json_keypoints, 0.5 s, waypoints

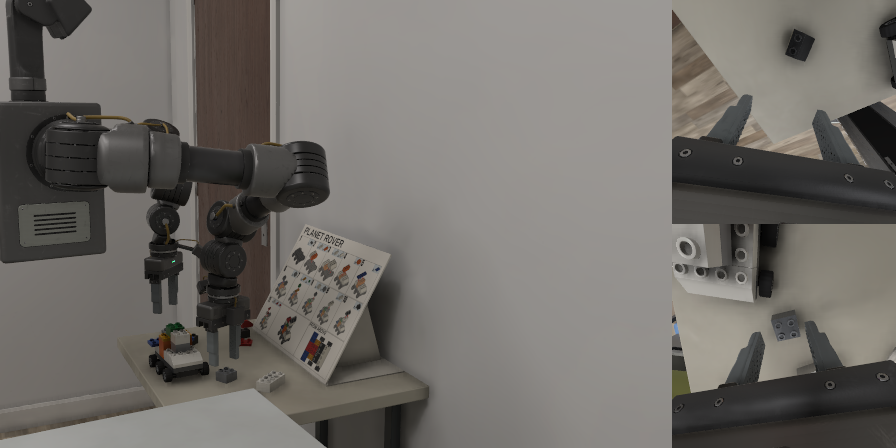R 376 -145 51, -1 0 -100, 95 31 -1, 48. L 368 159 92, 0 0 -100, -74 -67 0, 71. Base. Camera -253 -1456 571, 56 81 -16, 82 -57 1
{"right": {"points": [376.5, -144.8, 171.3, 343.4, -155.8, 51.5, 407.9, -134.8, 51.0]}, "left": {"points": [368.2, 159.8, 212.0, 334.7, 129.0, 92.0, 402.2, 189.7, 91.9]}, "base": [0.0, 0.0, 0.000]}

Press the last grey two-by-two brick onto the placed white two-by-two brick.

{"right": {"points": [378.7, -148.0, 162.0, 346.0, -159.0, 42.2, 410.3, -137.5, 41.8]}, "left": {"points": [367.9, 159.7, 212.2, 334.3, 128.9, 92.3, 401.8, 189.7, 92.2]}, "base": [0.5, 0.0, 0.000]}
